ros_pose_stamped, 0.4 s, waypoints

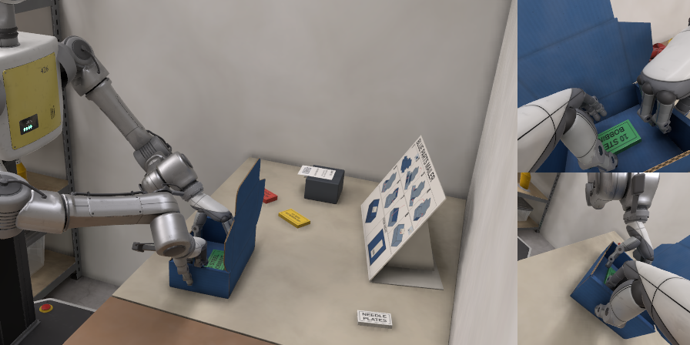R 650 -159 821, 8 11 -99, -8 99 10, 4, tips 17 40 133, 23 60 134, 6 60 134, -11 47 60. L 665 -43 838, 13 -24 -96, -99 -8 -11, 71, tips 11 -7 134, 25 -95 135, 6 -94 135, -11 -95 131. Base. Camera 1142 -1299 1696, -25 87 -43, 95 30 5
right_pose: {position: {x: 0.6500, y: -0.1587, z: 0.8206}, orientation: {x: -0.038, y: 0.997, z: 0.053, w: 0.044}}
right_gripper: {position: 0.0039}
right_thumb: {thumb_x: 0.0169, thumb_y: 0.0402, thumb_z: 0.1333}
right_index: {index_x: 0.0235, index_y: 0.0604, index_z: 0.1345}
right_middle: {middle_x: 0.0062, middle_y: 0.0602, middle_z: 0.1338}
right_ring: {ring_x: -0.0108, ring_y: 0.0474, ring_z: 0.0597}
left_pose: {position: {x: 0.6655, y: -0.0426, z: 0.8383}, orientation: {x: 0.724, y: -0.676, z: 0.129, w: 0.045}}
left_gripper: {position: 0.0710}
left_thumb: {thumb_x: 0.0115, thumb_y: -0.0073, thumb_z: 0.1341}
left_index: {index_x: 0.0249, index_y: -0.0945, index_z: 0.1353}
left_middle: {middle_x: 0.0065, middle_y: -0.0945, middle_z: 0.1351}
left_ring: {ring_x: -0.0112, ring_y: -0.0953, ring_z: 0.1314}
base: {forward: 0.0000, left: 0.0000, turn_left: 0.000}

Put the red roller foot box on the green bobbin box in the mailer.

right_pose: {position: {x: 0.6497, y: -0.1596, z: 0.8185}, orientation: {x: -0.036, y: 0.997, z: 0.054, w: 0.040}}
right_gripper: {position: 0.0002}
right_thumb: {thumb_x: 0.0249, thumb_y: 0.0642, thumb_z: 0.1234}
right_index: {index_x: 0.0229, index_y: 0.0474, index_z: 0.1293}
right_middle: {middle_x: 0.0053, middle_y: 0.0482, middle_z: 0.1270}
right_ring: {ring_x: -0.0108, ring_y: 0.0470, ring_z: 0.0603}
left_pose: {position: {x: 0.6599, y: -0.0122, z: 0.8966}, orientation: {x: 0.748, y: -0.641, z: 0.172, w: -0.005}}
left_gripper: {position: 0.0716}
left_thumb: {thumb_x: 0.0117, thumb_y: -0.0068, thumb_z: 0.1341}
left_index: {index_x: 0.0249, index_y: -0.0948, index_z: 0.1353}
left_middle: {middle_x: 0.0065, middle_y: -0.0948, middle_z: 0.1351}
left_ring: {ring_x: -0.0112, ring_y: -0.0956, ring_z: 0.1314}
